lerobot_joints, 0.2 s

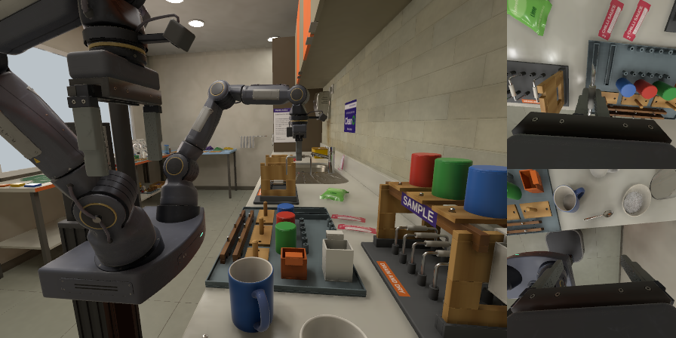R joints -18 -19 -21 96 -27 100 -8, 260 -384 304, 0 0 -100, 0 -100 0, 110. L joints -2 27 11 72 -25 85 14, 517 223 221, 0 0 -100, 0 -100 0, 11. Torso joints 533. Base. Camera 467 -680 341, -13 98 -18, 99 13 -3
{"right_j1.pos": -17.9, "right_j2.pos": -19.2, "right_j3.pos": -21.2, "right_j4.pos": 95.7, "right_j5.pos": -27.3, "right_j6.pos": 100.2, "right_j7.pos": -7.7, "right_grip.pos": 100, "left_j1.pos": -1.6, "left_j2.pos": 27.1, "left_j3.pos": 10.9, "left_j4.pos": 72.4, "left_j5.pos": -24.7, "left_j6.pos": 85.4, "left_j7.pos": 14.3, "left_grip.pos": 10, "t1.pos": 533.4, "forward.pos": 0.0, "left.pos": 0.0, "turn_left.pos": 0.0}

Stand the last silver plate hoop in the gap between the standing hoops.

{"right_j1.pos": -17.9, "right_j2.pos": -19.1, "right_j3.pos": -21.2, "right_j4.pos": 95.7, "right_j5.pos": -27.3, "right_j6.pos": 100.2, "right_j7.pos": -7.7, "right_grip.pos": 100, "left_j1.pos": 2.4, "left_j2.pos": 22.6, "left_j3.pos": 9.9, "left_j4.pos": 71.5, "left_j5.pos": -23.8, "left_j6.pos": 89.0, "left_j7.pos": 7.9, "left_grip.pos": 0, "t1.pos": 533.4, "forward.pos": 0.0, "left.pos": 0.0, "turn_left.pos": 0.0}
